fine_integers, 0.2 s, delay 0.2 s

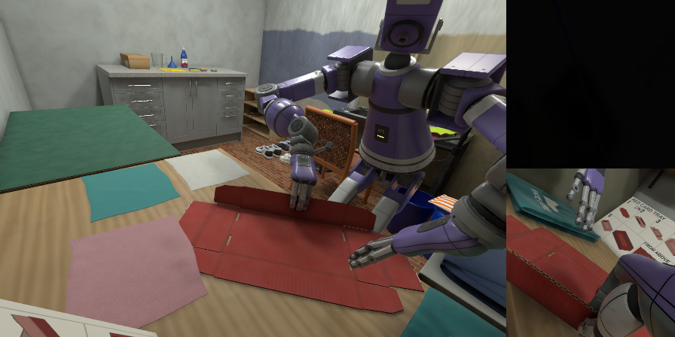R 509 75 38, 18 21 -96, 64 72 27, 0, tips 14 37 125, 18 49 125, 5 50 124, -12 49 121. L 563 372 97, -3 34 -94, -8 93 34, 30, tips 56 -104 75, 27 -144 97, 4 -153 102, -17 -144 100. Base. Camera 934 393 406, -54 -70 -46, -81 57 8
50916,7462,3806,10748,28236,3933,0,1431,3734,12458,1811,4938,12499,486,4984,12395,-1201,4880,12125,56259,37231,9665,1378,-30746,-5465,2950,5576,-10373,7461,2668,-14351,9676,402,-15295,10155,-1717,-14355,9953,0,0,0

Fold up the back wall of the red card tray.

48308,6292,3822,10086,28525,4006,52,1921,6646,11151,1977,3532,11894,500,4526,12108,-1208,4712,12039,56258,37230,9678,1378,-30745,-5471,2952,5586,-10416,7489,2683,-14268,9722,401,-15299,10148,-1744,-14565,9665,8,11,4
